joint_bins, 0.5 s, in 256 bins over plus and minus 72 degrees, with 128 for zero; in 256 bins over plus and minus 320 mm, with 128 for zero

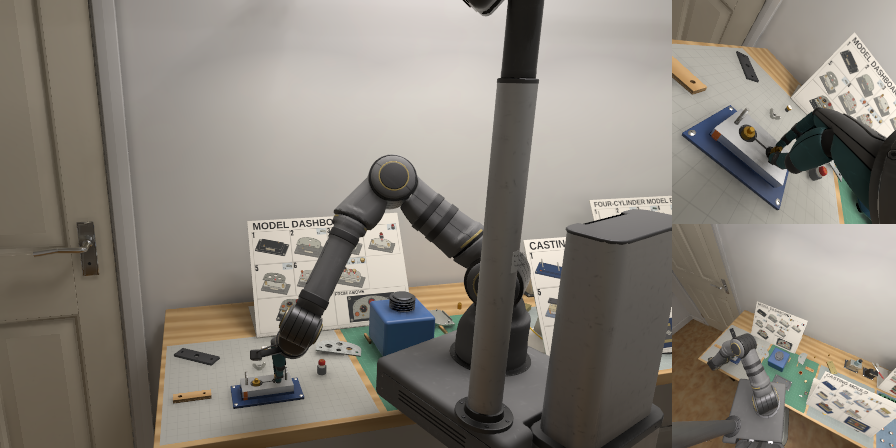R joints -28 47 40 115 -93 68 150, 350 302 863, 14 1 -99, 93 -34 13, 2, tips 13 30 105, 13 50 105, 5 38 55. Torso joints 588. Base. Camera -530 777 1472, 79 -55 -27, -57 -82 1

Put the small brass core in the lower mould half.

129 128 128 128 129 127 127 0 128 127 128 128 129 129 128 128 128 128 128 128 128
